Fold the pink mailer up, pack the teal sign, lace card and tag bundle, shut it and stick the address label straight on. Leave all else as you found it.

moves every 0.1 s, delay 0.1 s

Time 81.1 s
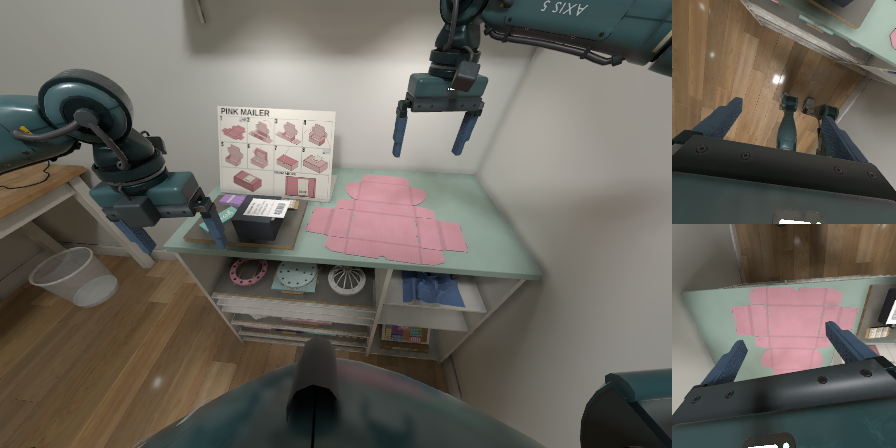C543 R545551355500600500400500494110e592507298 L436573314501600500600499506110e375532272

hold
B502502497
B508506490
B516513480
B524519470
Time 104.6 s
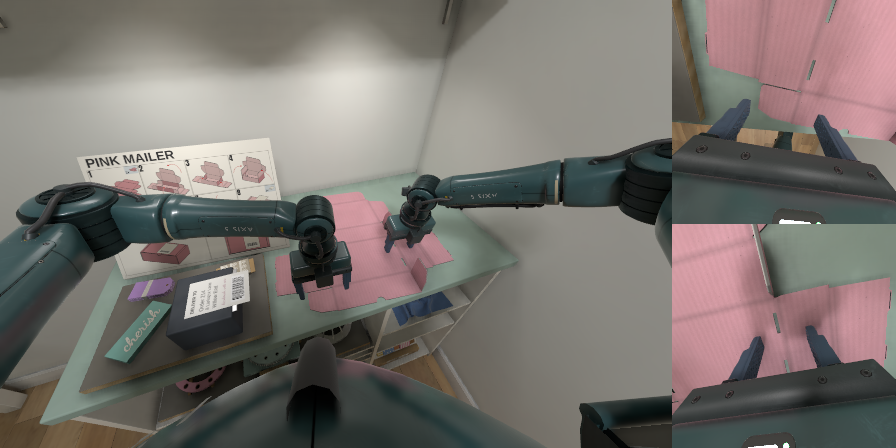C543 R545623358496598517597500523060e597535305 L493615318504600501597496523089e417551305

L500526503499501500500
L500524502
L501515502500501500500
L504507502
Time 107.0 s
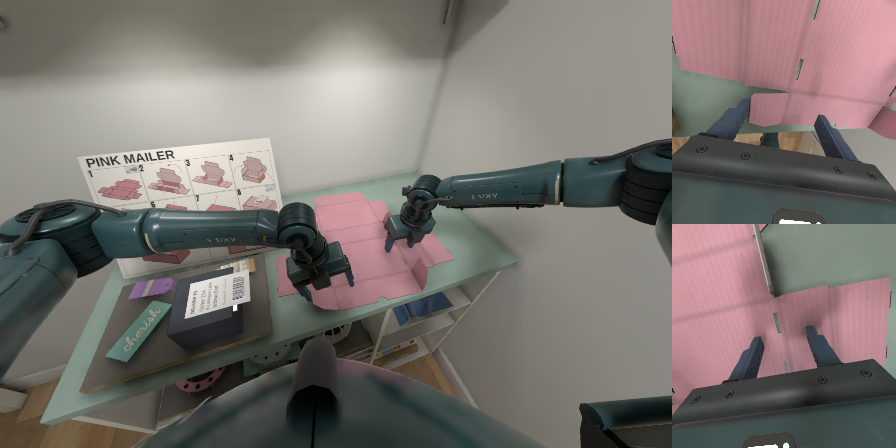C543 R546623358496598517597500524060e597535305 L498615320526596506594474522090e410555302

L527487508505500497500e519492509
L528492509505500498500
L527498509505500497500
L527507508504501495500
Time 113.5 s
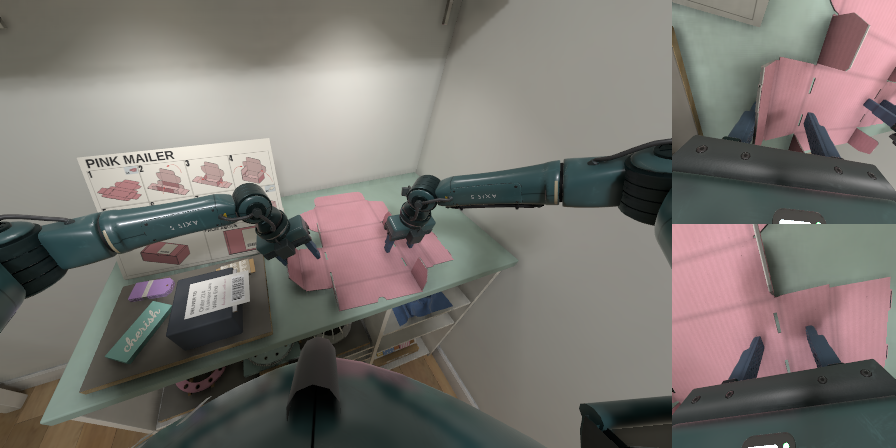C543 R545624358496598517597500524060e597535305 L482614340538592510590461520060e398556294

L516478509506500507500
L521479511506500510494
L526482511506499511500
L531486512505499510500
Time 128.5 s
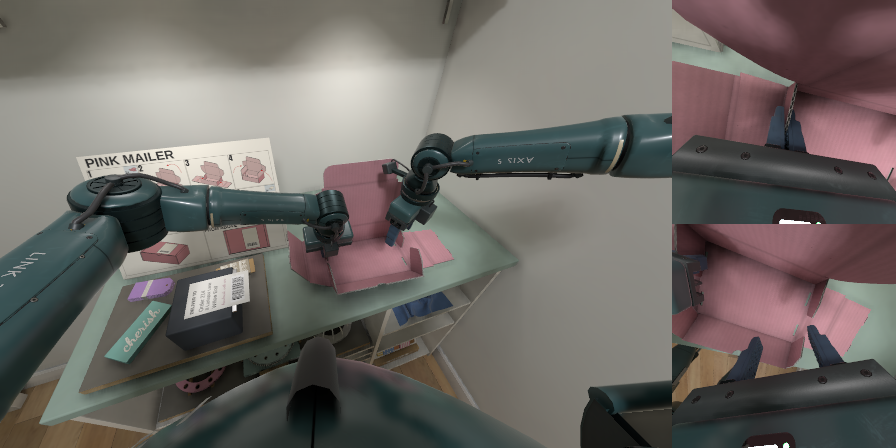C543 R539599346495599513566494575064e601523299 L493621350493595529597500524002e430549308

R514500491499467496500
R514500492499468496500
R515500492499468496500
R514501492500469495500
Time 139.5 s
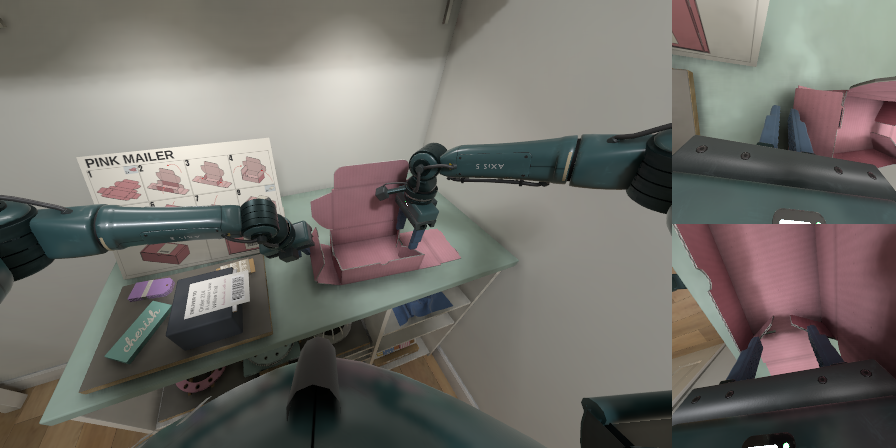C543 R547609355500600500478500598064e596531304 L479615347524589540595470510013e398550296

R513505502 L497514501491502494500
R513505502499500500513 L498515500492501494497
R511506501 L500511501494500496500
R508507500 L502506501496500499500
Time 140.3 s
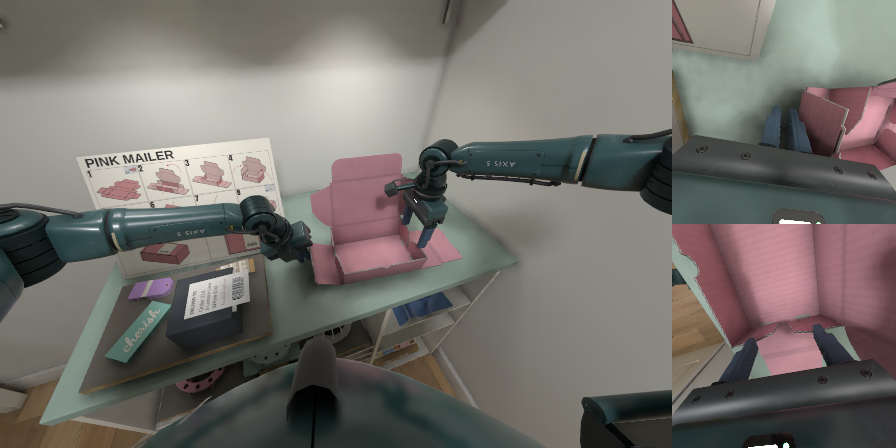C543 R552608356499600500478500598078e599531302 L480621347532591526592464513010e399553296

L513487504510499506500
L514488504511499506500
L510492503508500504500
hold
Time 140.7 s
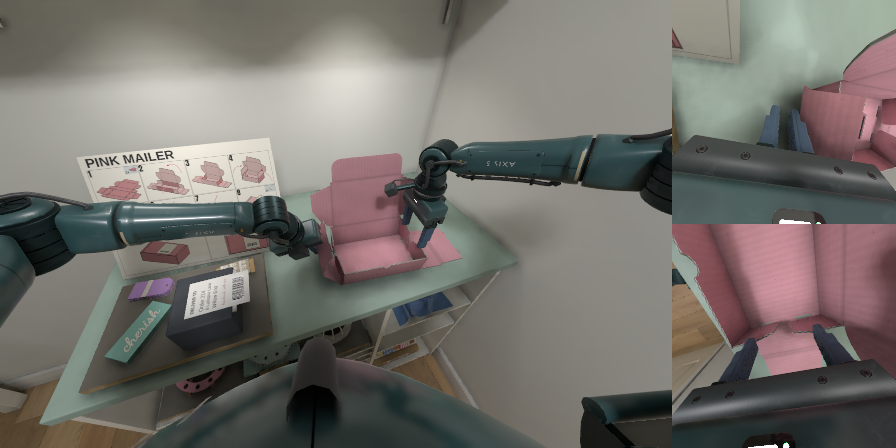C543 R552608356499600500478500598078e599531302 L485615348525589539595469509014e403550298

hold
hold
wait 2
R502508499 L508496502502499502506
R503509499499500499494 L515491504504498505519
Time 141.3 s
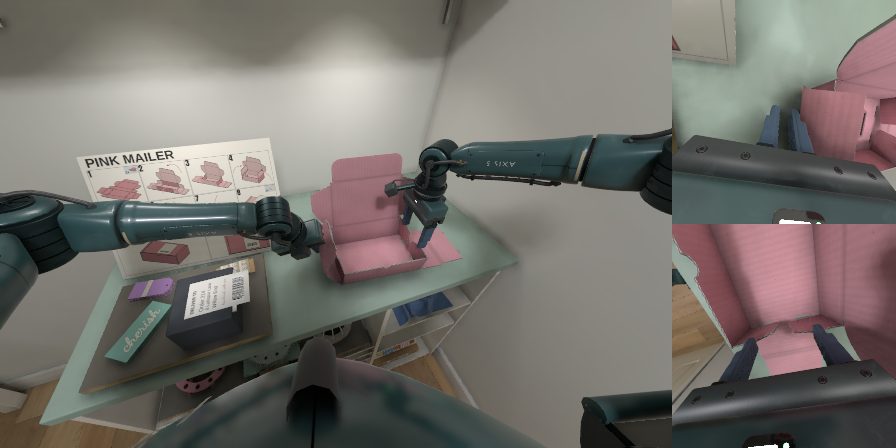C543 R552608356499600500478500598078e599531302 L485615349524588540595470509014e404550299

R503510499 L515489505504498506500
R504510499499500500494 L509491504503498504519
R503511499499500500494 L503490503503501499500
R503511499499500499494 L501489503504503495516
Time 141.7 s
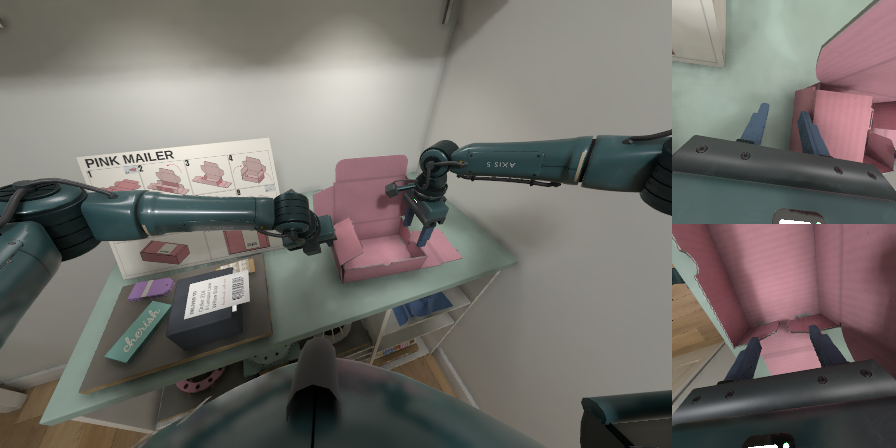C543 R552609356499600500478499598065e599531302 L490611350517587546596476510045e410548302

R501510498499500499496 L502490503505504494500
L505493504505504494500
L511499505506503495500
L516504505507502497494
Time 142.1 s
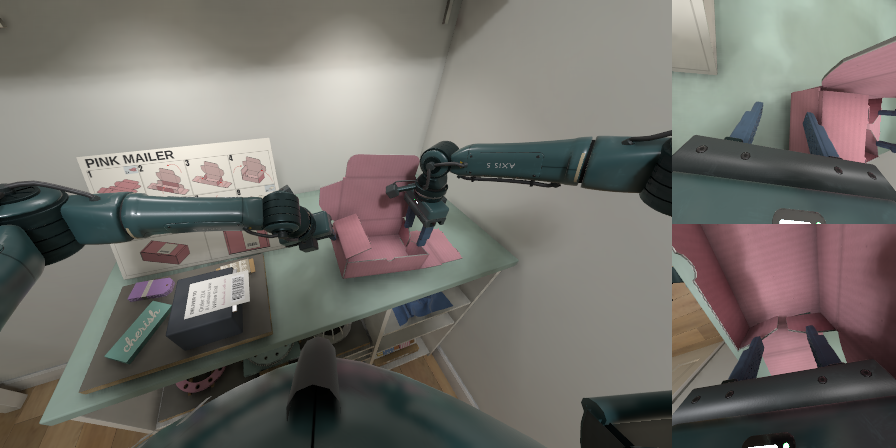C543 R553609356500600500479500598060e599531302 L491607351527582551595468503057e406548301

L518506504507500501500
L517504502507498505500
L516503501506498506500
L515504501506497507494
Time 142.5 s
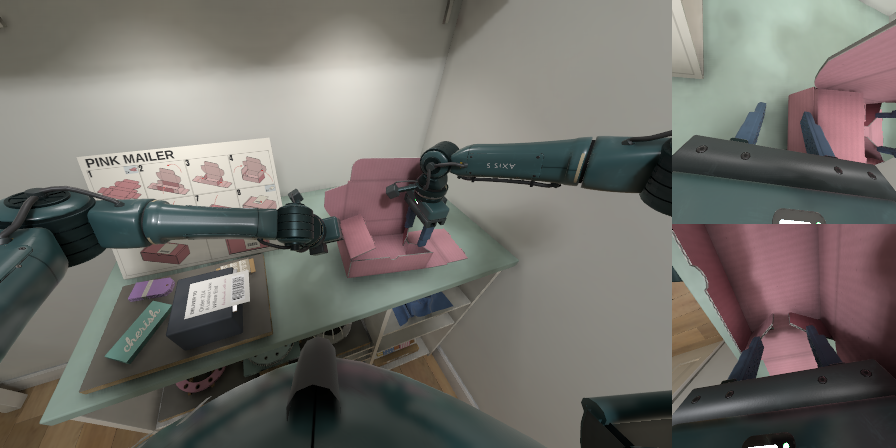C543 R553609356501600500479500598061e599531302 L496608352522578559596471502049e411550302

L516506501506495509500
L517508501506494511494
L514509500504494510500
L510510499501494507497
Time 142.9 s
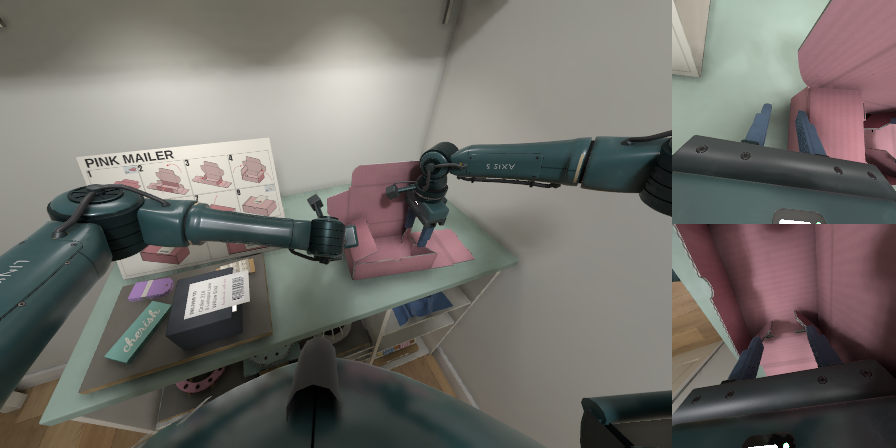C543 R553610356501600501479500598061e599531302 L501611353504574567599487510035e426552307

L505514499499494506500
R500506499 L500516499498494507494
L497513499498494507500
L496509498499494507494
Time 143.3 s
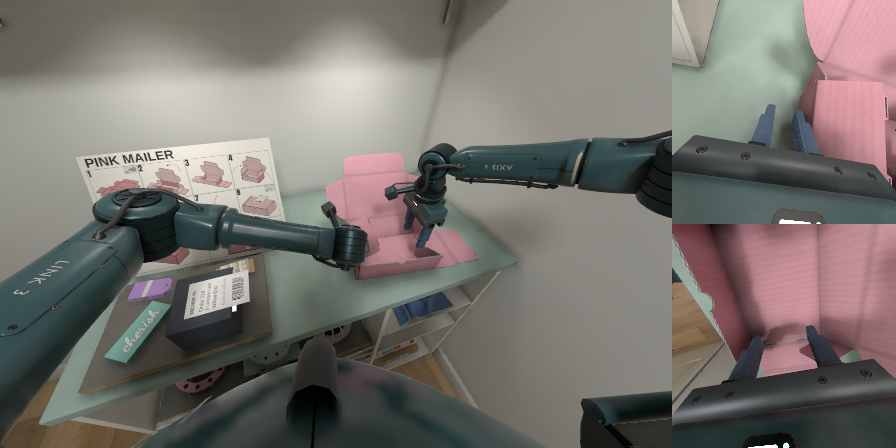C543 R553610356500600499478501598060e599532302 L502616352493576565598495517025e433554308

L495508499
L495508500499498503494
L495506500
L495504501500500503495
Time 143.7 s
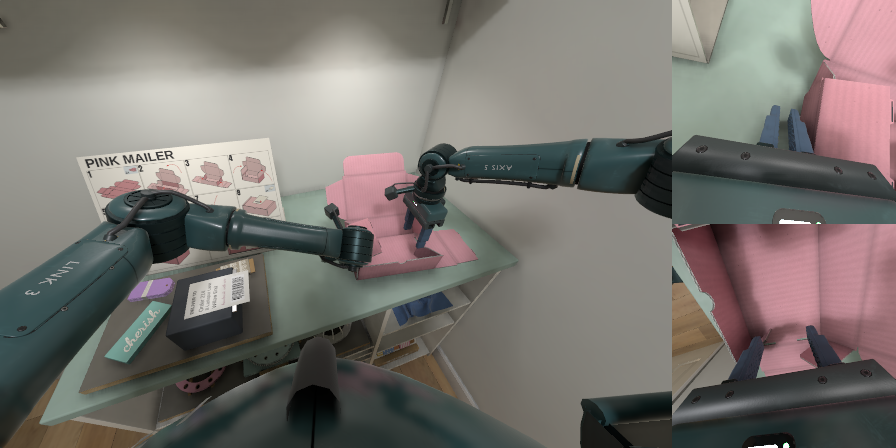C543 R552610356500600499478501598060e599532303 L501617352488576563598498522013e436554308

L495502501501500503500
L496501501501500503497
L497502501
hold
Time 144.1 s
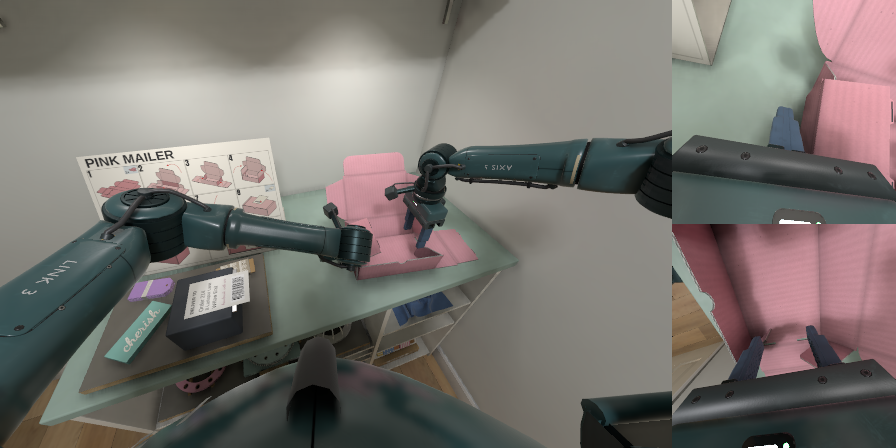C543 R553610356500600499478501598061e599532303 L500616351487576564598499521000e435554308

hold
R503494500501503500515e503493497
R506484500501506500535e505489495
R512478502e509490492
R519478503500501500538e511491490
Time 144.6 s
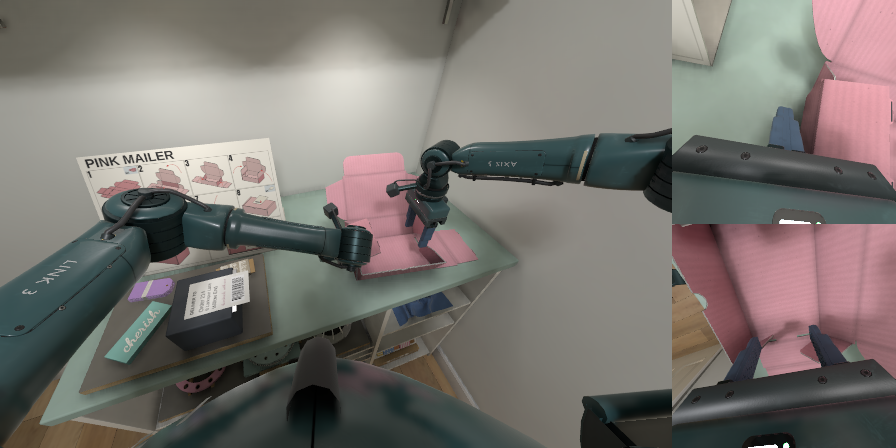C543 R554607355500600500483500598072e600530302 L500616351487576564598499521000e435554308

R524485504
R524493504
R515498503
hold
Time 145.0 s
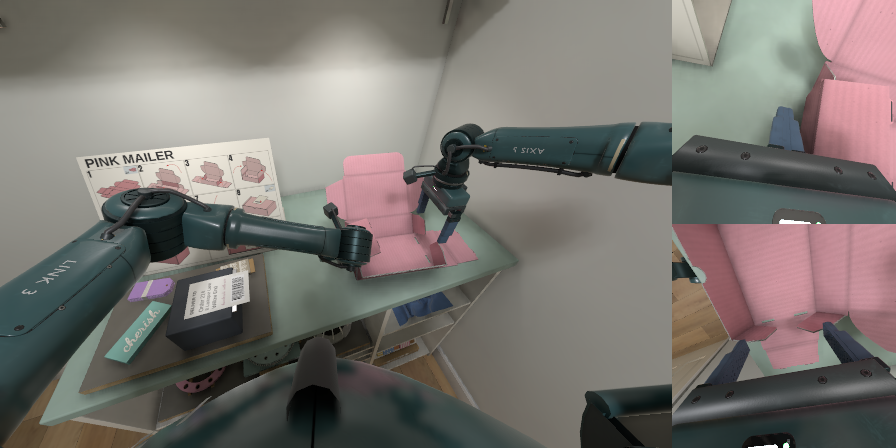C543 R564601357500600500484500599110e605527297 L500616351487576564598499521000e435554308

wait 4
R500500500
hold
hold
hold
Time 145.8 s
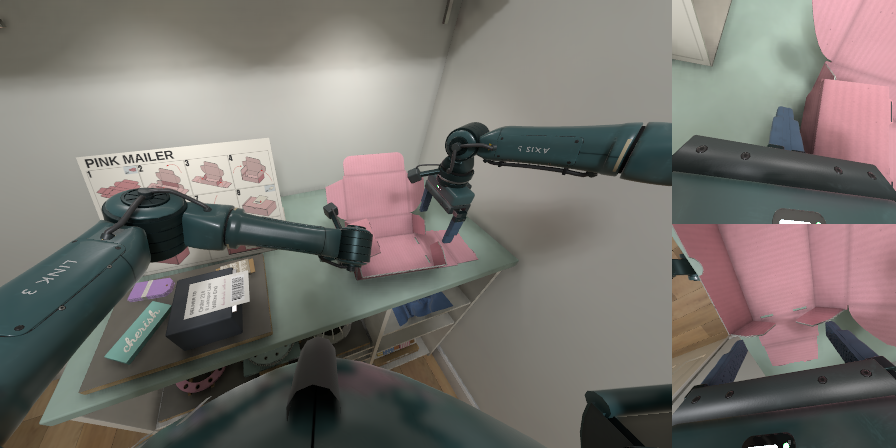C543 R564600357500600500483500599110e605527297 L500616351487576564598499521000e435554308

R501509503
R501517506
R501519505
R500515501
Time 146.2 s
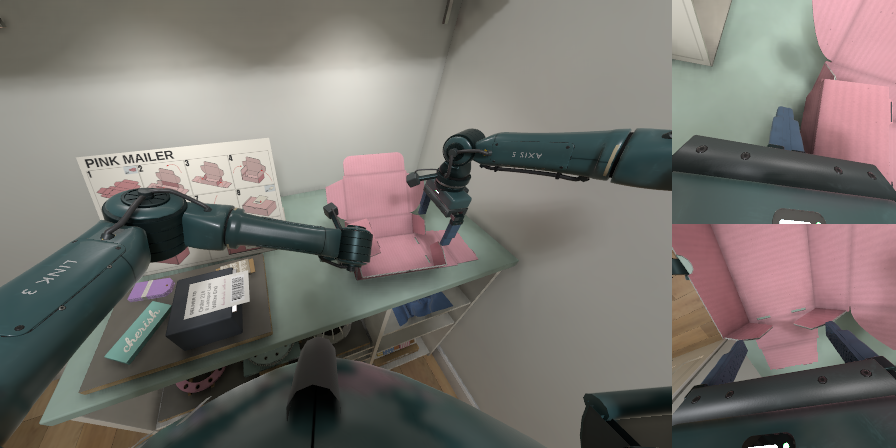C543 R564605358500600500483501599110e604529298 L500616351487576564598499521000e435554308

R501510497
R501507494500500500487
R501508494
R501509495498500500474
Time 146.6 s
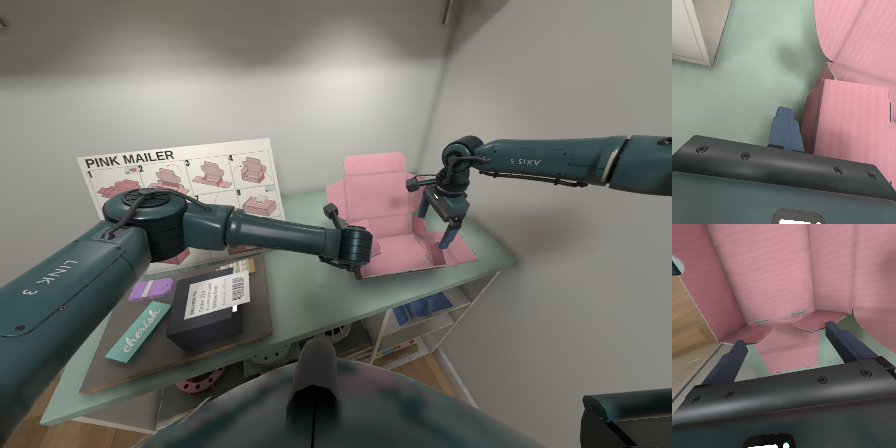C543 R564607358500600501484499599104e604530298 L500617351487576564598499521000e436554308

R501510497
R501510498499500500478
R501511498
R501512498499500500483
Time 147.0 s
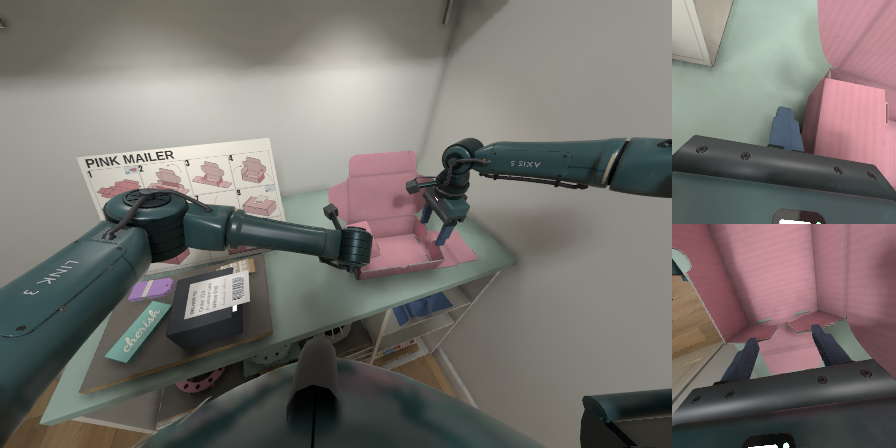C543 R564608357500600501484499599070e605531298 L500617352486576564598500521000e436554308

R501512498
R501513499499500500488
R501514499
R501514499499500499492
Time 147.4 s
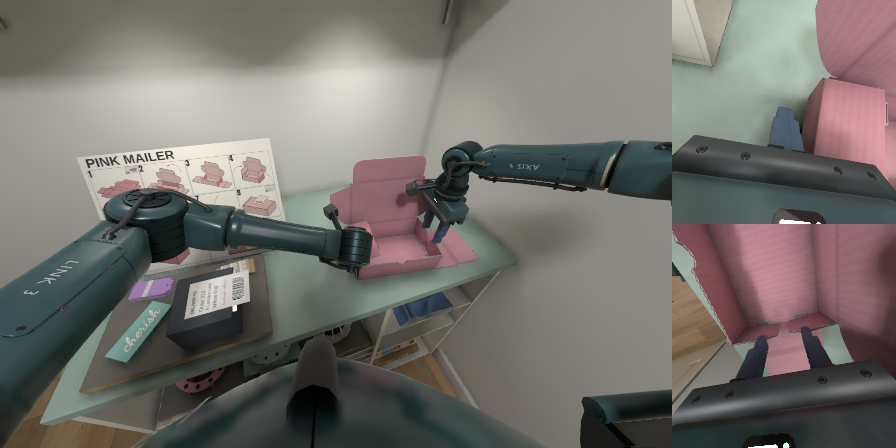C543 R564609357499600501484499599047e605532298 L500617352486575564598500521000e436554308

hold
hold
hold
L501496503500503498514
L501490504501507496500
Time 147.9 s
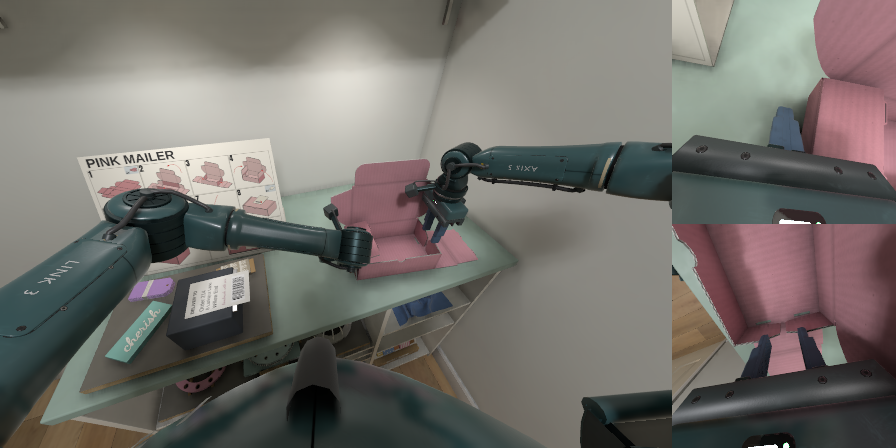C543 R564610357500600501484499599038e605532299 L500617352486576564598500521000e436554308

L501487506501509495500
L502487506501509494519
L501483505499509492500
L500478503497509490519
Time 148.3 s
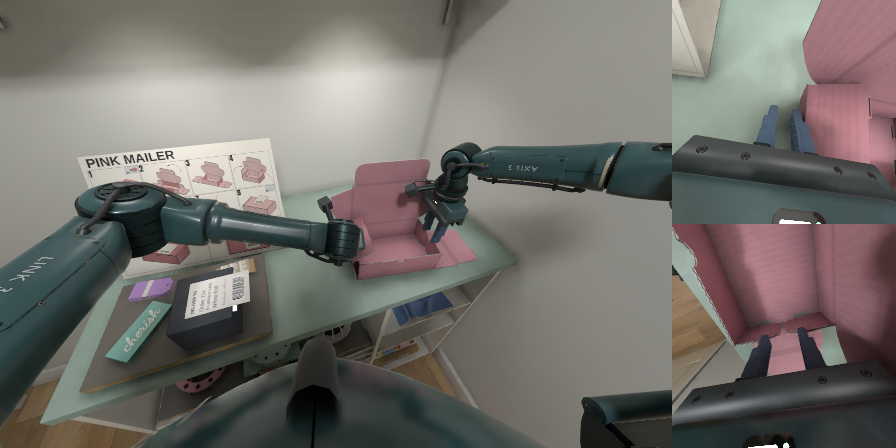C543 R564610357500600501484499599038e605532299 L500612353499575566599493510023e429551308

L499477503496508490500
L500481503495507490519
L502492504492506489500
L504503504490506488518
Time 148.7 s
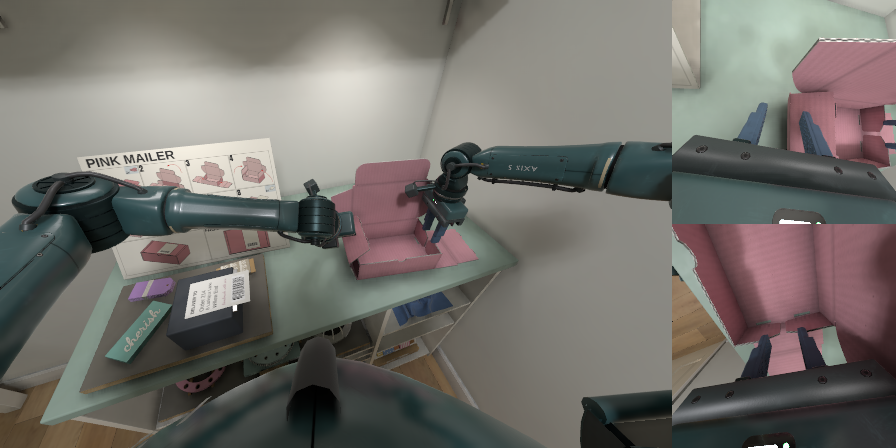C543 R564610357500600501484499599038e605532299 L500602354518577561598478499050e418547306

L503513504490506488500
L502517503491506489505
L503518503493504492500
L504514502496502496500
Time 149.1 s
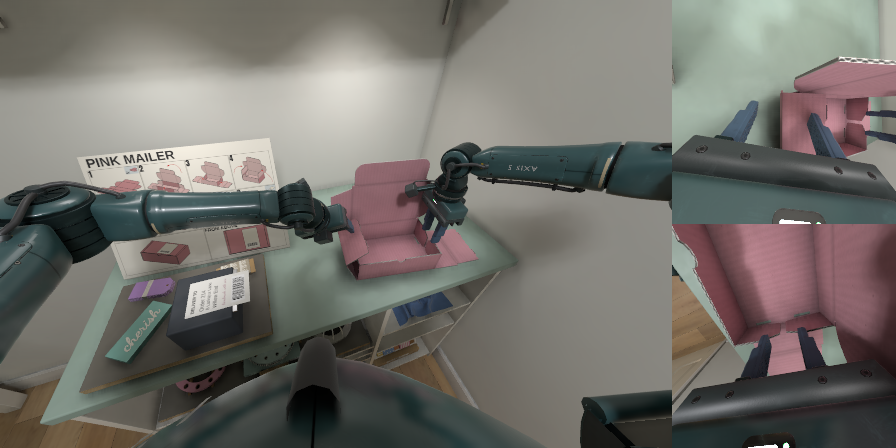C543 R564610357500600501484499599038e605532299 L501605355537580548592461494070e411550303

L504509502
hold
hold
hold
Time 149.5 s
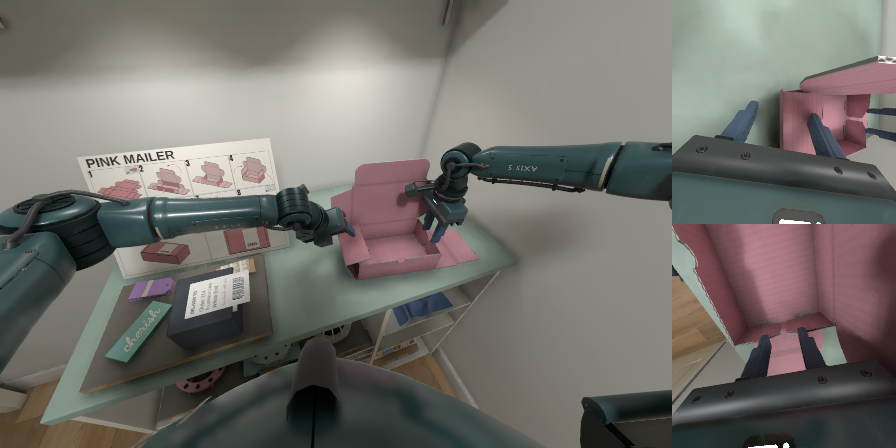C543 R564610357500600501484499599038e605532299 L502609355541580544590457494070e412553303

hold
hold
L500502502
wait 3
L508501503503499502494
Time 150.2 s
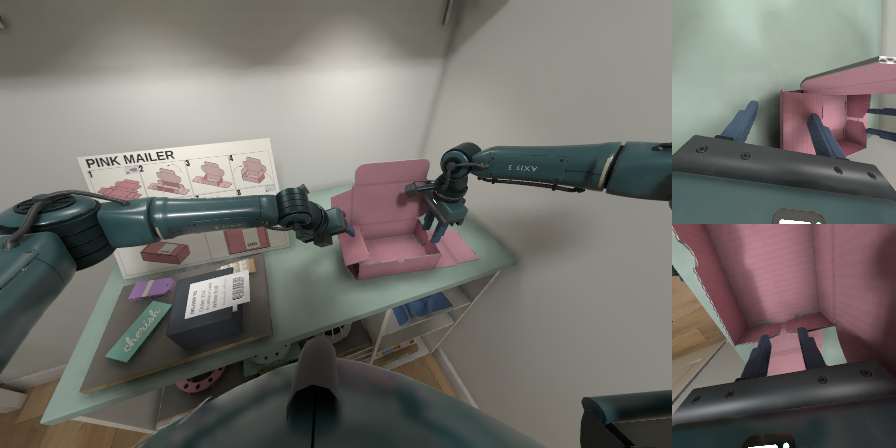C543 R564610357500600501484499599038e605532299 L502609355540580544590458494070e412553303

L514500505507497505500
L515501504508496507494
L511501503507496508494
L509502502507496508494
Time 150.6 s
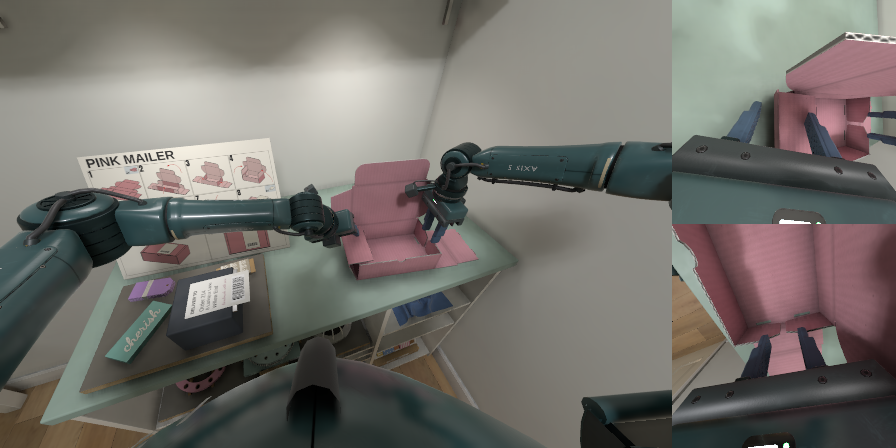C543 R564610357500600501484499599038e605532299 L506609356534578552593463494061e417553305

L509502502507496508494
L509504502506495508494
L507505502505495508494
L506506501504495508494
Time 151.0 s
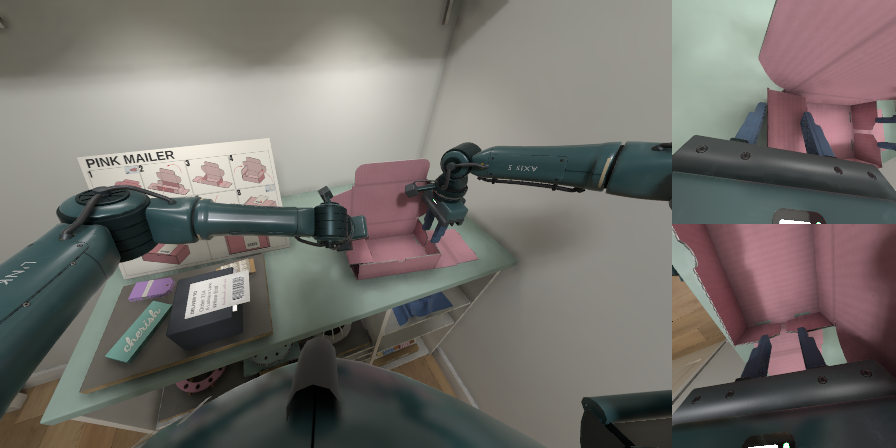C543 R564610357500600501484499599038e605532299 L510609357521576562597475497050e426553307

L506507500503495508494
L507511500502495507494
L505513500500494507494
L501514500498494507494
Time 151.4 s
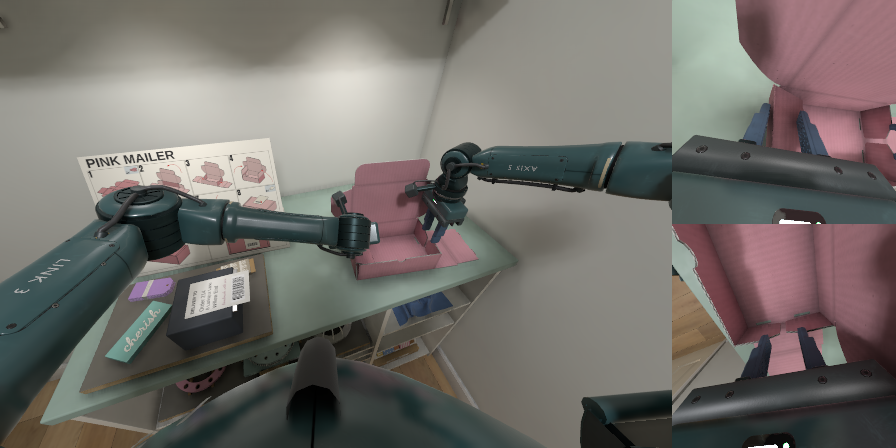C543 R564610357500600501484499599038e605532299 L512611357508574567599486504038e436553308

L499514500498494507494
L498514500498494507494
L498511500498495507494
L497509499498497504500
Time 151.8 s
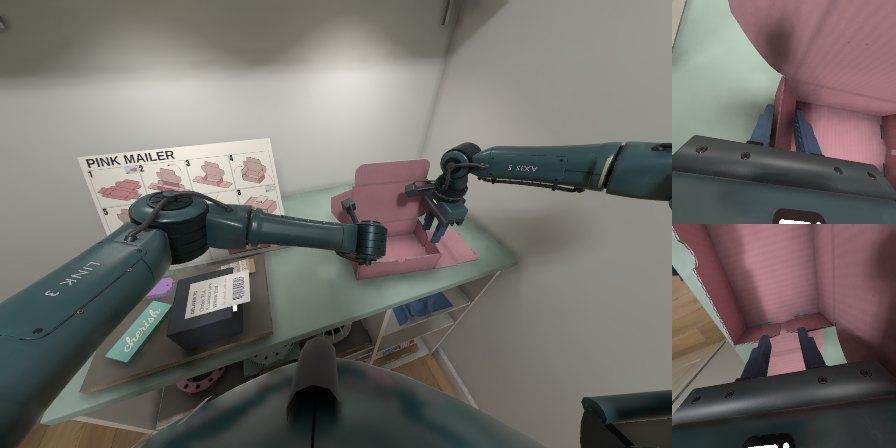C543 R564610357500600501484499599038e605532299 L512616356494575566599496513027e444555308

L498508500499499501494
L497506500
L499503500498500500494
L498501500
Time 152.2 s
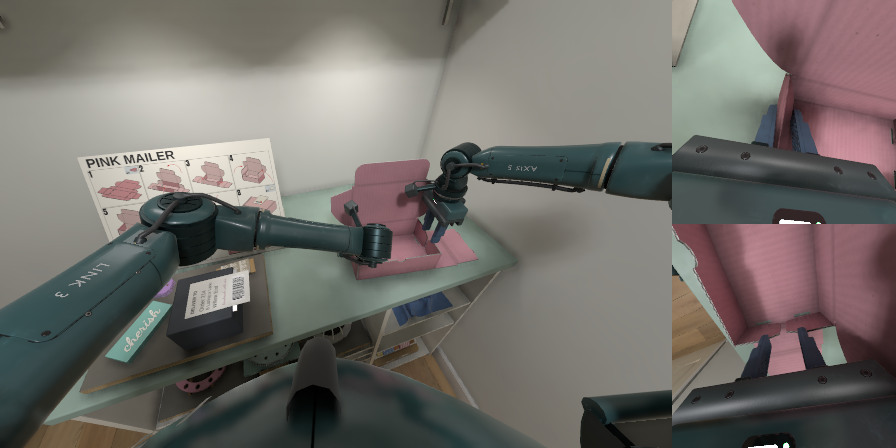C543 R564610357500600501484499599038e605532299 L511617356489575566599500516020e446556308

L499499500499501500494
hold
L499500501
L499500501499500501494
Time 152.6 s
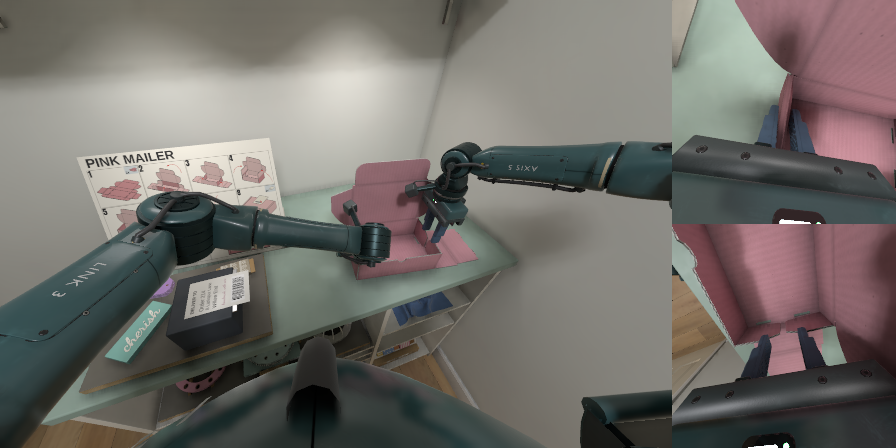C543 R564610357500600501484499599038e605532298 L511617356490575565599500516016e445555308

L499500501499500501494
hold
hold
L500501501499500500495
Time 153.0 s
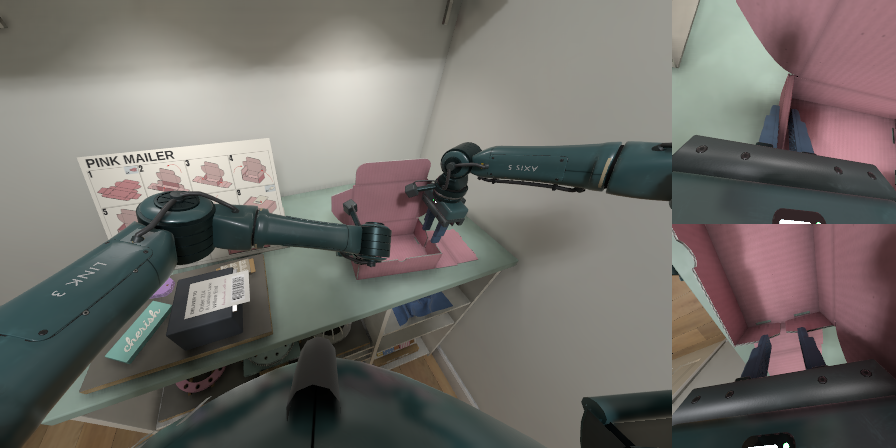C543 R564610357500600501484499599038e605532298 L511617356489575565599500516014e445555308

hold
L501501501500500500504
hold
L501502501500500500508
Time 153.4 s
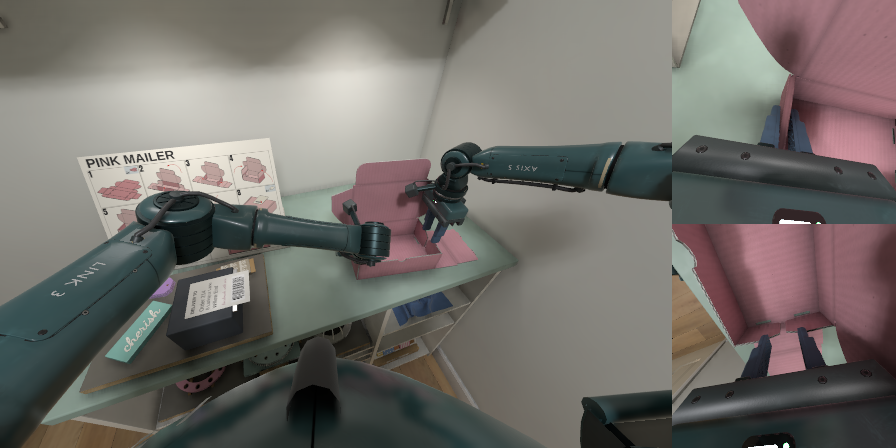C543 R565610357500600501484499599038e605532298 L510617356489575565599500516012e445555308

R501510499 L501507501
R501508499 L500513501
R501506499 L500518500499500501508
R501505499 L500522500
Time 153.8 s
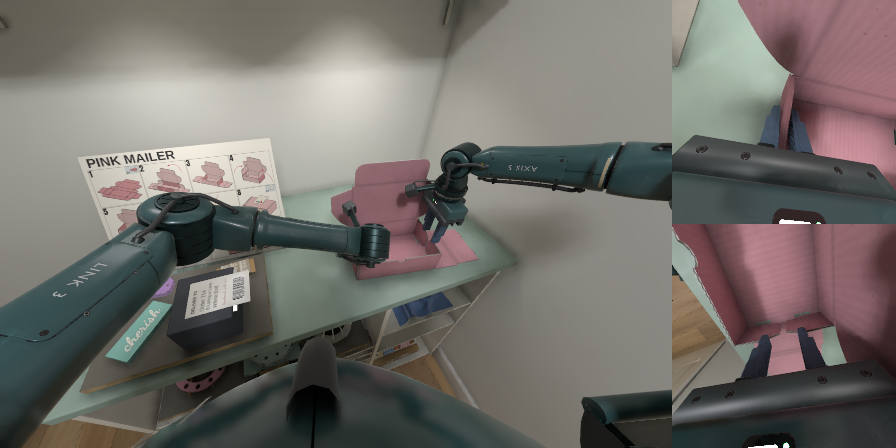C543 R564610357500600501484499599038e605532299 L510618356489575566599500517012e445556308

L500519500499501500500
L500517500
R501505500
L500515501
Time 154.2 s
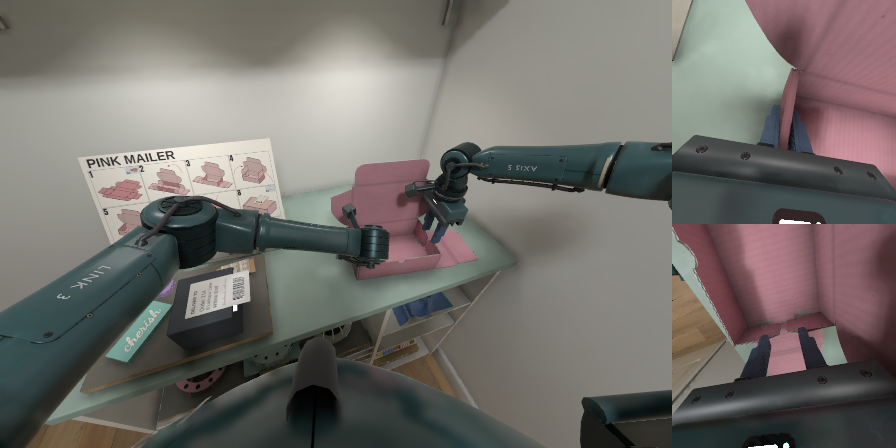C543 R564610357500600501484499599039e605532299 L510620356489577563599500517013e446557308

hold
L500514501502501501492
hold
hold
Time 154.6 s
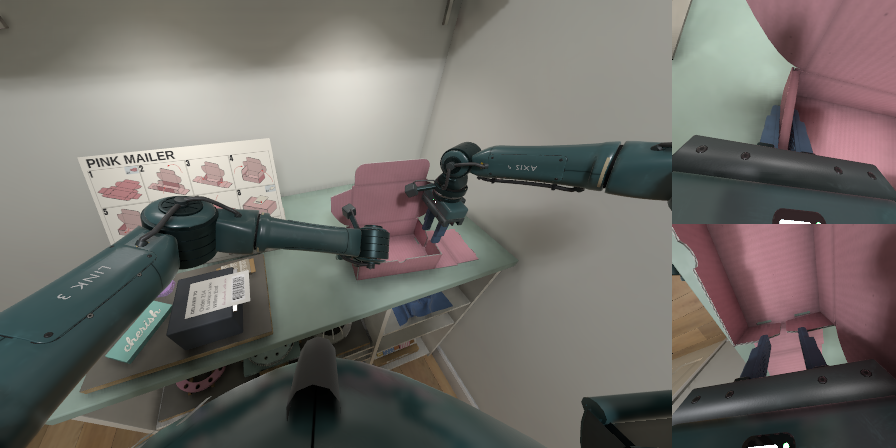C543 R564610357500600501484499599039e605532299 L510620355489577563598500517012e446557308

L501514501502501502497
hold
L501514501502501501497
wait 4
L501514501502501501509
